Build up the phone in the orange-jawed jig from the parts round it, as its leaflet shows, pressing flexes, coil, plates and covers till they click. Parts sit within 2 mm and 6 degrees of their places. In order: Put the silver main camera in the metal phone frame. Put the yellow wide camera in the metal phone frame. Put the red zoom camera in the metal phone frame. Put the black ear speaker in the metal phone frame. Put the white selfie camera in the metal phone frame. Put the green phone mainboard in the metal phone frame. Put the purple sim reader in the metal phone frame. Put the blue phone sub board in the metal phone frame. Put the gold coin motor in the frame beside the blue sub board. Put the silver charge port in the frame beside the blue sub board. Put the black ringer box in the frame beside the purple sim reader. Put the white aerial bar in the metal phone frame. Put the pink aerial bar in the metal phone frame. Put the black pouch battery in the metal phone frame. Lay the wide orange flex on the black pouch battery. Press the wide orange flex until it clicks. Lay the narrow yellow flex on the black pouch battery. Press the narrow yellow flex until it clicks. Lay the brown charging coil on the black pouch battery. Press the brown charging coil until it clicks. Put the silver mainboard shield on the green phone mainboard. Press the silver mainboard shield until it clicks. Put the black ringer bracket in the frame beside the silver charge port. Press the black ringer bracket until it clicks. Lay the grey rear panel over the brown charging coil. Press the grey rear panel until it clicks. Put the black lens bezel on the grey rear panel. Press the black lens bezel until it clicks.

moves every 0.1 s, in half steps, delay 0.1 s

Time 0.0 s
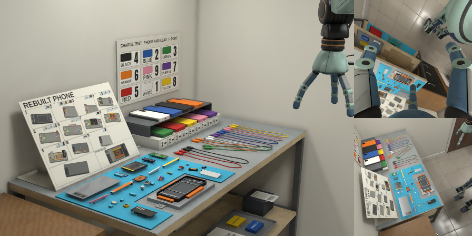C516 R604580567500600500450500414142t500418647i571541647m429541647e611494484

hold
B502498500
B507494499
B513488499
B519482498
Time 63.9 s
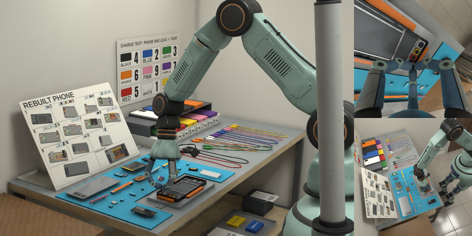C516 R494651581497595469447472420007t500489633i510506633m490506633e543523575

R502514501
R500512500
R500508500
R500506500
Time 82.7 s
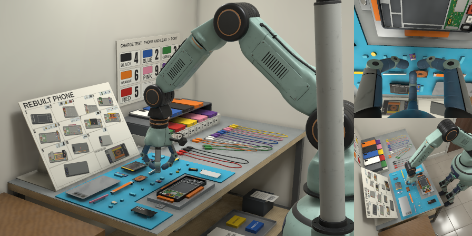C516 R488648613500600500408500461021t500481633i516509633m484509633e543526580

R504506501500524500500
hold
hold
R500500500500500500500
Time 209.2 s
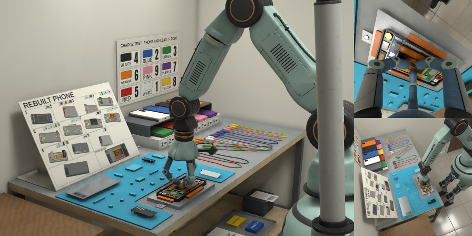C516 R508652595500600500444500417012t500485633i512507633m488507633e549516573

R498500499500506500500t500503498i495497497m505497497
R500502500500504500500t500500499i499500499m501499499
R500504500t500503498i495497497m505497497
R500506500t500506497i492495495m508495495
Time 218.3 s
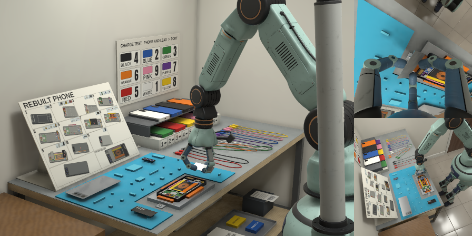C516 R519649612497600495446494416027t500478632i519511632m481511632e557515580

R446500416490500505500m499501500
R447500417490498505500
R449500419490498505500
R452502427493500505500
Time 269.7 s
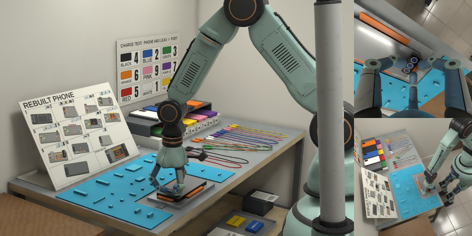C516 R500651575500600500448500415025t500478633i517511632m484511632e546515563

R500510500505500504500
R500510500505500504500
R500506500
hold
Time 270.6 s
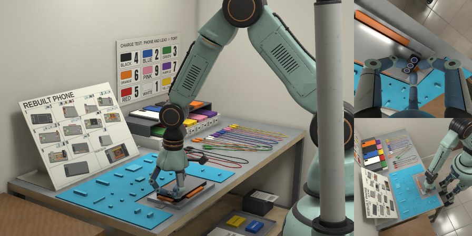C516 R500652575498600502448501415025t500478633i517511632m484511632e545516563

R501500498t500501500i500500499m500500501
Rt500498500i502501500m498501500
Rt500495500i504502500m496502500
Ri504502501m495503500
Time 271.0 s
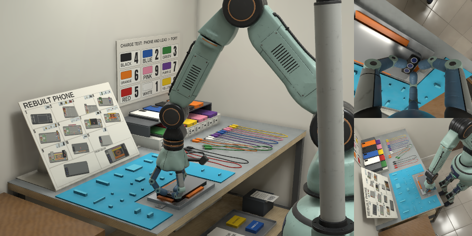C516 R500652575498600502448501415029t500476633i518512632m482512632e545516563

Ri504501501m496502500
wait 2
Rm499500500
R500500497t500501500
hold
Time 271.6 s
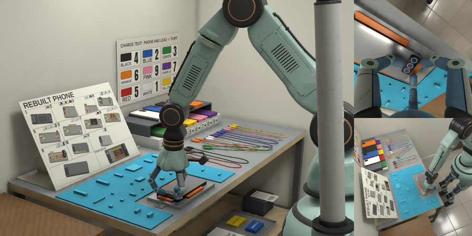C516 R500652575498600502448501415036t500473633i522513633m478514632e545516563

hold
R500498500
R500492500
R500490500
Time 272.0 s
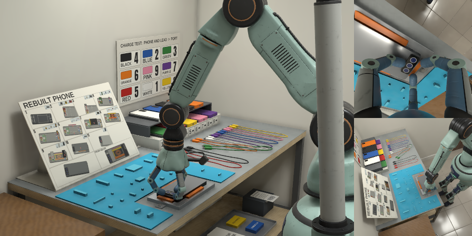C516 R500652575498600502448501415035t500474633i522513633m478513632e546515562

R500492500
R502494501t500505500i496498500m504497500
R502498504
R502500504498500499500t500505500i496497500m504497500
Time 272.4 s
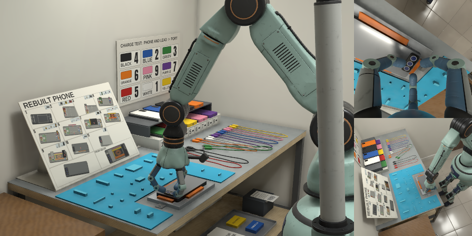C516 R500651575498600502448501415029t500478633i519511633m480512633e547514562

R500500506497500497500t500503500i496497500m504497500
R500502506t500503500i496497500m504498500
R502502504498500499500t500503500i495498500m504498500
R502502504498500499500t500504500i495498500m504498500
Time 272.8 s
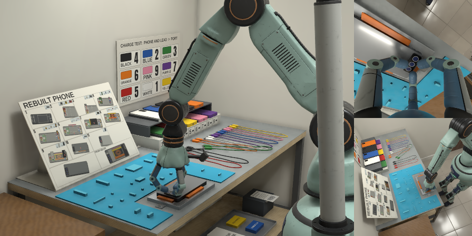C516 R500651576499600501448500415019t500482633i515508633m485509633e546515563

R502502504498500499500t500504500i495498500m504497500
Rt500504500i496497500m504497500
Rt500505500i496497500m504497500
Rt500505500i496497500m505498500
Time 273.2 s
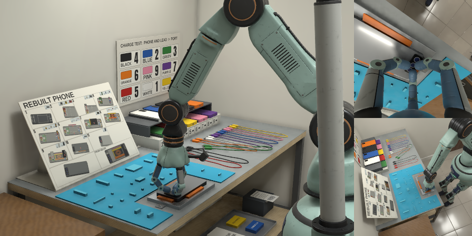C516 R500651577500600500448500415008t500487633i510505633m489506633e546515564

Rt500505500i495497500m505498500
Rt500505500i495497500m505498500
Rt500505500m504497500
Rt500503498i496498497m503498497
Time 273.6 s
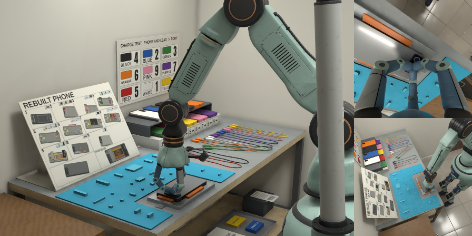C516 R500651577500600500448500415000t500492634i506504634m493504633e546515564

Rt500504497i495497496m505497496
Ri494497496
Rm505497497
hold
R500502500
R500504500
R500508500
R500510500i495497496m504497497
R500512500t500506496i492495494m508496495
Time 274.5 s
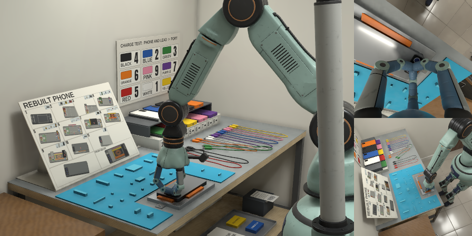C516 R500652577500600500448500415000t500492634i506504634m493504633e546516564

R500516500t500511492i486492488m514492489
R500516500t500515489i481488482m519489483
R500514500
Ri481489484m518490485
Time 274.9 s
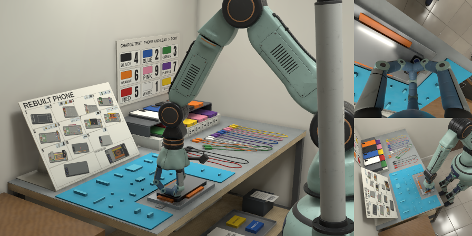C516 R500653577500600500448500415000t500494632i505503632m494503632e545516564

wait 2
R506500505500504500500
R512486510500508500500t500513491i482489485
R518468516500512500500t500506494i489494490m510494490
R524452518500516500500t500494498i503502497m497502497
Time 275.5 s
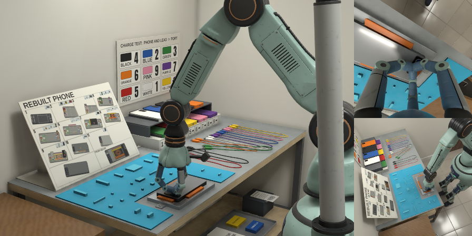C516 R503649579500600500443500418000t500493633i505503633m494503632e549514564

R526442519500518500500t500485501i514508500m487508500
R527438521498518499500t500485502i514509501m486509501
R527444518498518499500t500490501m489507502
R523452517500516500500
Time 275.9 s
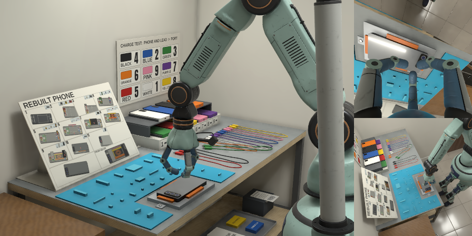C516 R509636583500600499432499427027t500478633i518511632m482510632e560506563

R515464513501514498500
R512474508501510498500
R505488504500504500500
hold
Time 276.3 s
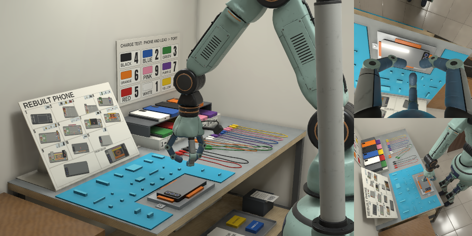C516 R511630585499600500427499432030t500477633i520512633m480512632e565503561

R500500500
hold
hold
hold
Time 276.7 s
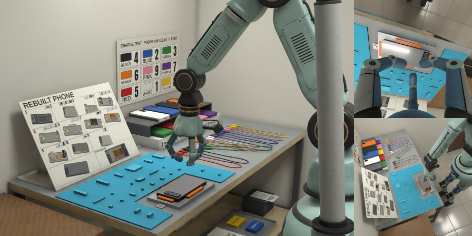C516 R511630585500600500427499432030t500477633i520512633m480512632e565503561

hold
hold
hold
hold
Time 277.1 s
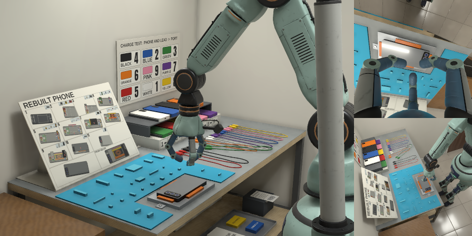C516 R511630585500600500427500432030t500477633i520512633m480512632e565503561

done
